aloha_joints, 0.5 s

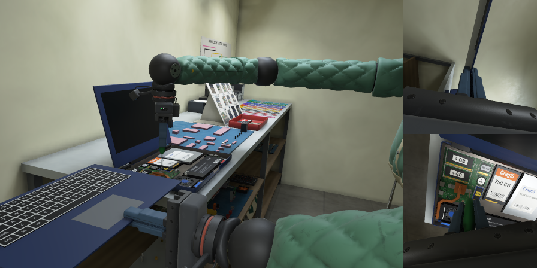R joints 90 3 -90 75 -91 90 -138, 809 236 106, 0 0 -100, 50 -87 0, 17. L joints 61 98 -92 122 -56 -39 48, 653 613 88, 100 0 0, 0 0 100, 3. Torso joints 595. Base. Camera 392 999 343, 35 -91 -23, -93 -37 6
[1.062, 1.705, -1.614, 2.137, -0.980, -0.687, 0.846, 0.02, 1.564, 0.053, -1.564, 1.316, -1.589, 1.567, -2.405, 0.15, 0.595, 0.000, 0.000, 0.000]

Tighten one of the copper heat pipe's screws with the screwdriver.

[1.062, 1.703, -1.616, 2.135, -0.993, -0.697, 0.855, 0.00, 1.556, 0.052, -1.558, 1.314, -1.594, 1.575, -1.305, 0.00, 0.595, 0.000, 0.000, 0.000]
